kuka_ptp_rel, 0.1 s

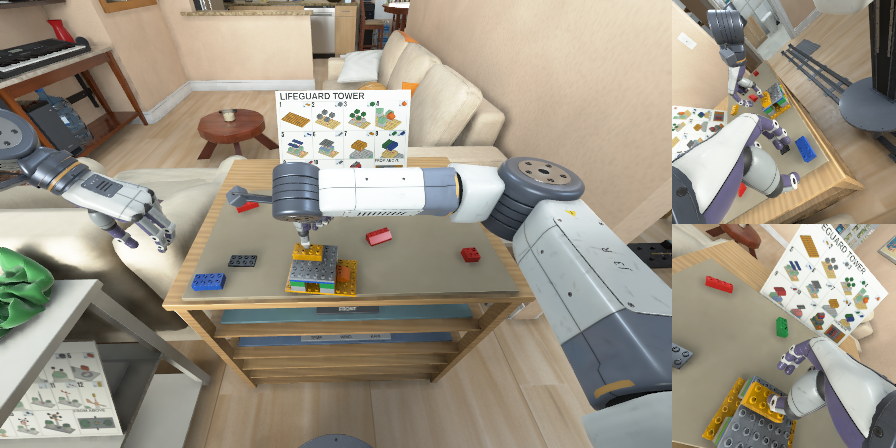R joints 88 10 -88 104 51 -97 95, 512 59 109, 0 0 -100, 100 -8 0, 38, tips 17 20 125, 23 73 126, 7 73 125, -10 40 66, -22 39 59. L joints 67 77 -54 101 122 -89 -65, 438 353 164, 0 0 -100, 0 100 0, 43, tips 15 -18 124, 24 -76 126, 7 -76 125, -10 -41 66, -21 -40 59. Torso joints 606. Base. Head 0 45. Camera 131 0 520, 71 0 -71, 0 -100 0

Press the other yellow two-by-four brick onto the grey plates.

R: PTP_REL {A1 0.01, A2 0.02, A3 0.01, A4 0.08, A5 -0.01, A6 -0.04, A7 0.05}
R: GRIP(38.3)
L: PTP_REL {A1 -0.01, A2 0.06, A3 0.01, A4 0.08, A5 0.02, A6 0.03, A7 0.02}
L: GRIP(42.7)
